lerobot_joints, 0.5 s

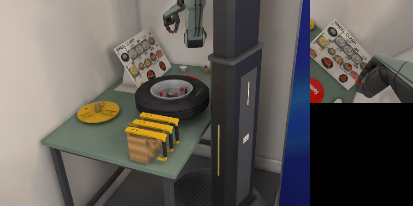R joints 49 25 102 32 -102 -58, 529 -352 1028, 5 -14 -99, 94 33 0, 5, tips 20 39 148, 22 71 150, 9 53 79, -13 50 71. Torso joints 724. Base. Camera -828 1204 1647, 62 -62 -47, -73 -68 -8
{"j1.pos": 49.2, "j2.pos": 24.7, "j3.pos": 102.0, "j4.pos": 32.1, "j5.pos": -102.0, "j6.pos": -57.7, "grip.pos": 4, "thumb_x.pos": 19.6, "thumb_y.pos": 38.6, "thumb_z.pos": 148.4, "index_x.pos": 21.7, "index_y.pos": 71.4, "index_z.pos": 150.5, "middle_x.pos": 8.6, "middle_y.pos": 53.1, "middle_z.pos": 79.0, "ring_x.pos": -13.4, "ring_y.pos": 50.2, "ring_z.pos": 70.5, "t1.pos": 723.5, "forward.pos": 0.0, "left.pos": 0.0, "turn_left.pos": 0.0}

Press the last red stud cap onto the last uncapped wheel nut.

{"j1.pos": 49.0, "j2.pos": 24.7, "j3.pos": 102.2, "j4.pos": 31.9, "j5.pos": -102.1, "j6.pos": -57.5, "grip.pos": 0, "thumb_x.pos": 20.8, "thumb_y.pos": 42.6, "thumb_z.pos": 147.2, "index_x.pos": 22.3, "index_y.pos": 65.9, "index_z.pos": 148.7, "middle_x.pos": 8.6, "middle_y.pos": 53.3, "middle_z.pos": 78.6, "ring_x.pos": -13.4, "ring_y.pos": 50.6, "ring_z.pos": 70.1, "t1.pos": 723.5, "forward.pos": -14.0, "left.pos": -1.4, "turn_left.pos": 11.8}
